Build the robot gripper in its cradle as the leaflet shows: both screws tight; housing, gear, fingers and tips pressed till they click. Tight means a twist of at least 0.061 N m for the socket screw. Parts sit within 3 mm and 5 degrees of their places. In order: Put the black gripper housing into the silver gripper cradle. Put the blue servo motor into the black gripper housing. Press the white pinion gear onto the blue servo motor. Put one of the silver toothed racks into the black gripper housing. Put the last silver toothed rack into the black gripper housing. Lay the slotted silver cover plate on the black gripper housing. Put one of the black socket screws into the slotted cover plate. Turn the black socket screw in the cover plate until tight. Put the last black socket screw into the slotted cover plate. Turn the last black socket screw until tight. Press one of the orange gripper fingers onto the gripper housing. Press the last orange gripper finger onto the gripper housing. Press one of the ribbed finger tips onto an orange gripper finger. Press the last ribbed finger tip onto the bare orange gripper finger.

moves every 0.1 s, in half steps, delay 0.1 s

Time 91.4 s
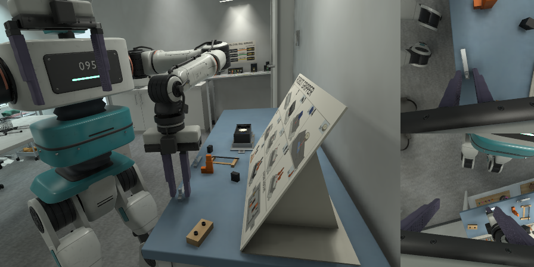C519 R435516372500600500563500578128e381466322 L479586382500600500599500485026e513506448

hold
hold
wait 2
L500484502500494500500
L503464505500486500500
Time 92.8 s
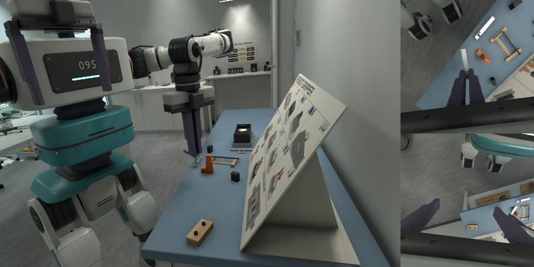C519 R435516372500600500563500578128e381465322 L492566406500600499575500566008e519496477

L537498567502436500500e497494575
L534498564502436500500e495502571
L534500564502434501500e491502574
L534500564502434501500
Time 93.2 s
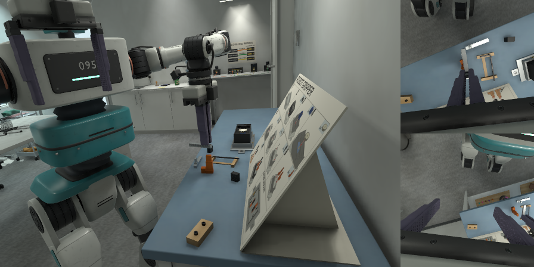C519 R435516372500600500563500578128e381466322 L500566420500600500534500594008e518495494

L534498564500436500500
L534500564500436500500
L534500564502436500500
L536500563502436500500
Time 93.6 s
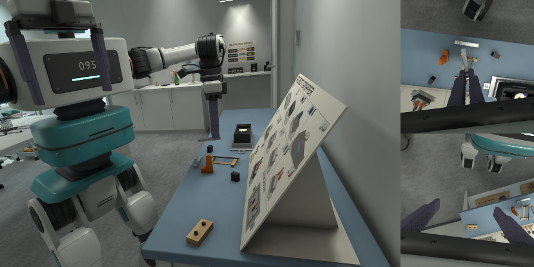C519 R435516372500600500563500578128e381466322 L507566433500600499491501600008e515497506

L536500565502434500500
L537500567502434500500
L537500569500436500500
L538502573500436500500
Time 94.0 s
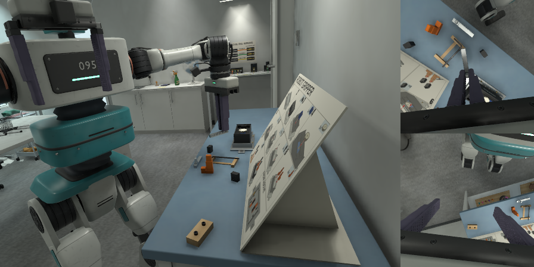C519 R435516372500600500563500578128e381466322 L517566449500600500439500579008e507501524

L541502576502436500500
L544502580502436500500
L545504586502438500500
L545510584500444500500
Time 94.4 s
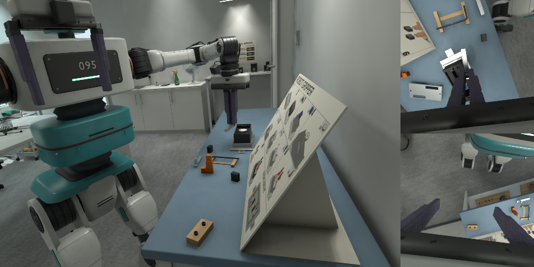C519 R435516372500600500563500578128e381466322 L525566464499600500411500546008e499504533

L530516557500464498500
L514518525501484498500
L504512507
hold
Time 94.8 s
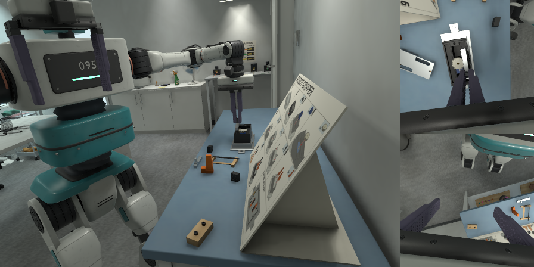C519 R435516372500600500563500578128e381466322 L531569475500600500403500524008e493506540

L500502500
hold
hold
L501502498
L501506498
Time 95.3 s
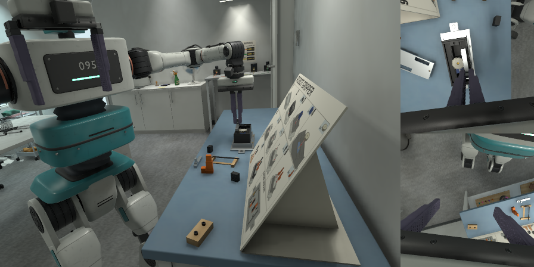C519 R435516372500600500563500578128e381466322 L531570475500600500403500524008e493506540

L500508498
L500508498
L500506500
L500504500
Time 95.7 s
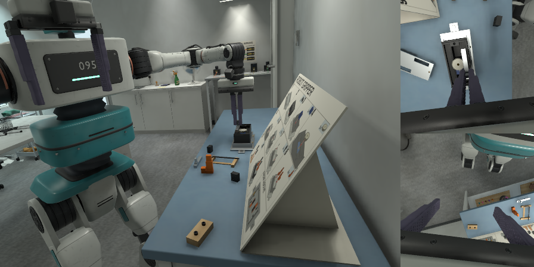C519 R435516372500600500563500578128e381466322 L531571475500600500403500524008e493506539

hold
L498502500
hold
L498500500
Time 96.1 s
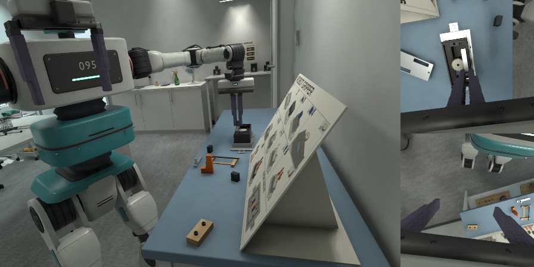C519 R435516372500600500563500578128e381466322 L531572475500600500403500524008e493506539

L498500500
L498502500
L498504500500500502500
L500506500
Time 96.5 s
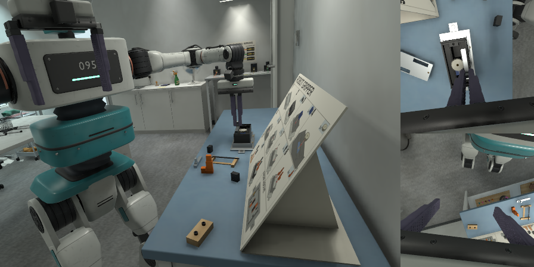C519 R435516372500600500563500578128e381466322 L531572475501600500403500524008e493506540

L500506500
hold
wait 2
L500502500
L502504500
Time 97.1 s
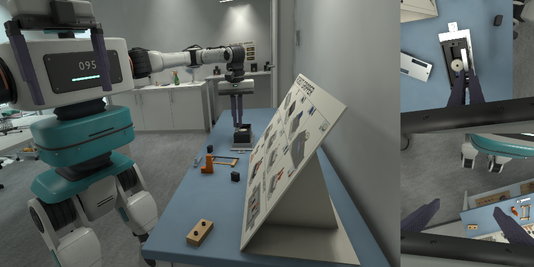C519 R435516372500600500563500578128e381466322 L531573475500600500403500525008e493506539

L502506500
L502506500
L500504500
hold
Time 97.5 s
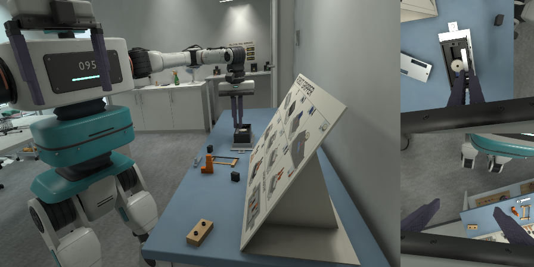C519 R435516372500600500563500578128e381466322 L531574475499600500403499524008e493506539

hold
L500502500500500500518
hold
hold
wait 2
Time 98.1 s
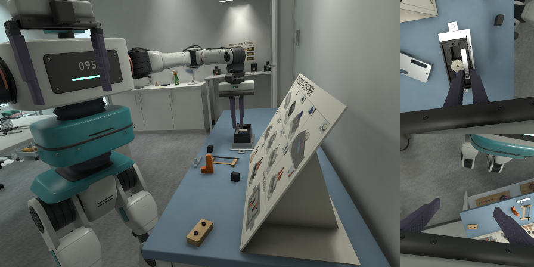C519 R435516372500600500563500578128e381466322 L531575475500600500403500524025e493506539

hold
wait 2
L500486500
L498472499500502500500
L489460488500520500500
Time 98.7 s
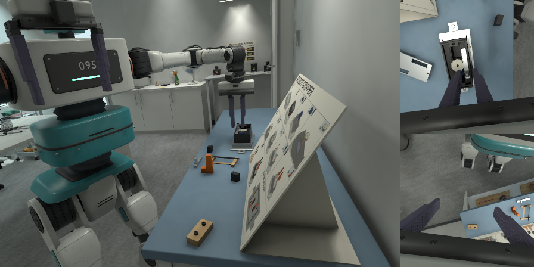C519 R435516372500600500563500578128e381466322 L531572474500600500403500525026e493506539

L479454474500540500500
L471464464500556500500
L463482458500564500500
L463492458500568500500
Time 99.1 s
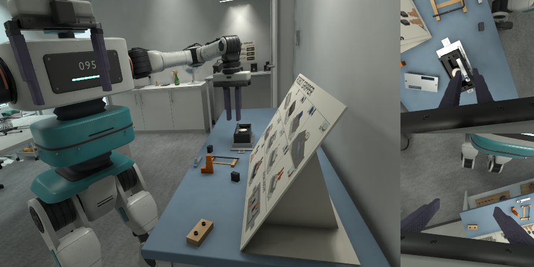C519 R435516372500600500563500578128e381466322 L526565469500600500417500555026e495505538

L465494459500568500500
L468496460500566502500
Re500500500 L469498464500566502500e520486479
L469498466500568500500
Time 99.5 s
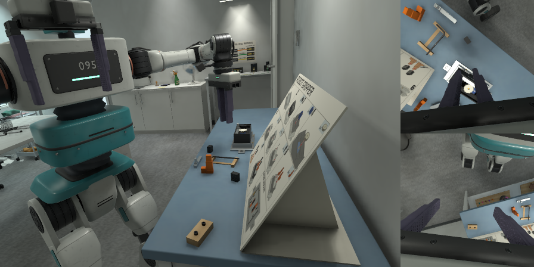C519 R435516372500600500563500578128e381466322 L518564460500600501455499589026e500504533

L471496464498568500500
L469500466500566502500
L471500466500566500500
L471500466498568500500
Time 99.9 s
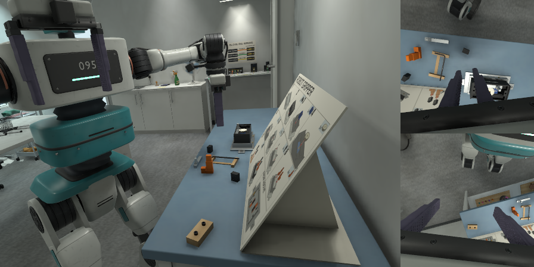C519 R435516372500600500563500578128e381466322 L511563452500600501505499600026e504501527

L471500466498568500500
L471502466500566500500e520484471
L471504466500566500500e520484464
L471504466500566500500
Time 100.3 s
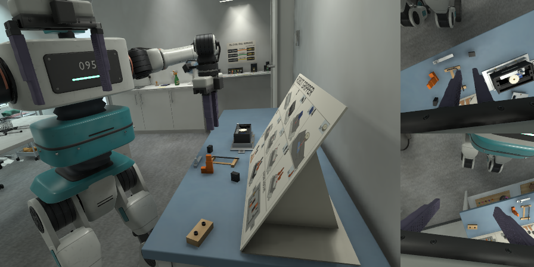C519 R435516372500600500563500578128e382465322 L504563444501600500560500580026e510498519

L469506466500568502500
L469506464500568502500
L469510464500566500500
L468514462498566500500
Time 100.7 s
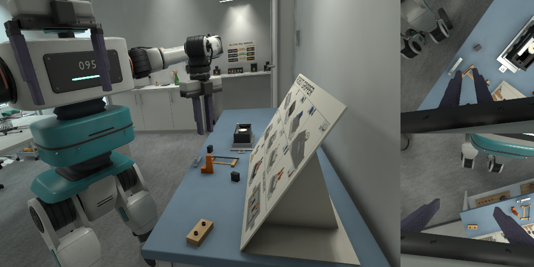C519 R435516372500600500563500578128e381465322 L498565437500600501589500546026e513497511

L468520462498568500500e516496455
L471530464500568500500
L474538467500564500500
L480538478498550500500
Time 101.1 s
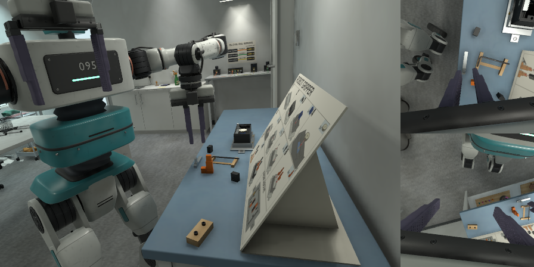C519 R435516372500600500563500578128e381466322 L491570429500600501600500495026e517497500

L489534490498534500500
L495520497500518500500
hold
hold
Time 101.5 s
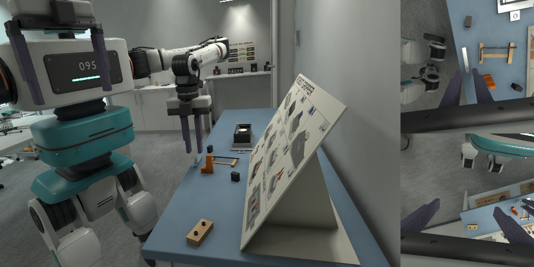C519 R435516372500600500563500578128e381466322 L488576427500600500596500473026e518500495

hold
L500514500
L502530500
L502538500
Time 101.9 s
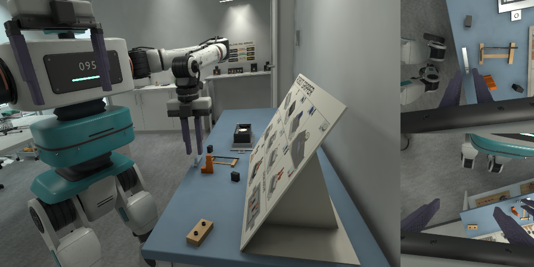C519 R435516372500600500563500578128e381466322 L489579427500600500596500474026e518502495

L500538500498500500500
L500528500
L500514500
hold
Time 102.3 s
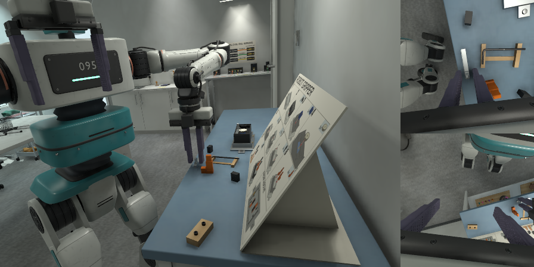C519 R435516372500600500563500578128e381466322 L489585427500600500596500474026e519505495

hold
hold
L500500500500500500474
hold
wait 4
